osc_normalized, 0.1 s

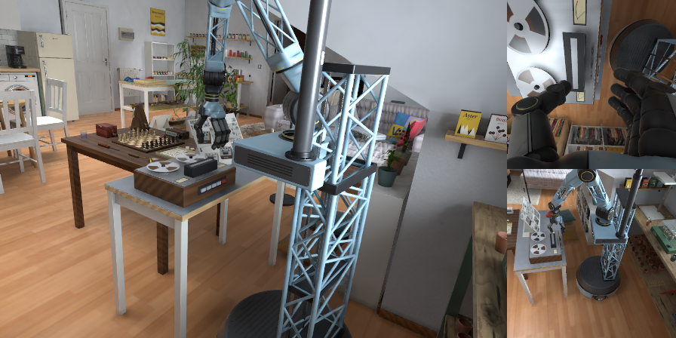R 506 6 258, 1 0 -100, -99 -12 -1, 71, tips 0 -49 176, 30 46 178, 0 46 178, -30 46 178. Base. Camera -507 1002 630, 57 -75 -33, -78 -63 8

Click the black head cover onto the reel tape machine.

[-0.042, 0.002, 0.032, 0.000, 0.000, 0.000, 0.05, 0.000, 0.000, 0.000, 0.000, 0.000, 0.000, 0.000, 0.000, 0.000, 0.000, 0.000, 0.000, 0.000, 0.000, 0.000]
